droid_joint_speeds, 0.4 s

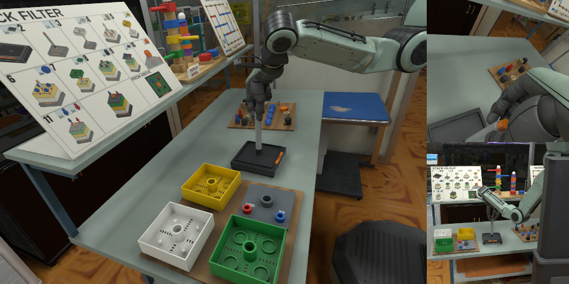R joints -40 26 85 -34 -107 80, 579 286 186, -3 7 -100, 63 -77 -7, 11, tips 20 41 149, 30 70 150, 9 72 150, -13 52 67. Torso joints 835. Base. Camera 316 914 494, 50 -70 -50, -85 -52 -12

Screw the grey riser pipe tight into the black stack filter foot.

[0.02, -0.06, 0.10, 0.04, 0.07, -0.21, 1.00, -0.002, -0.026, 0.008, 0.003, 0.013, 0.003, 0.001, 0.012, 0.004, 0.000, 0.000, 0.000, 0.000, 0.000, 0.000, 0.000]
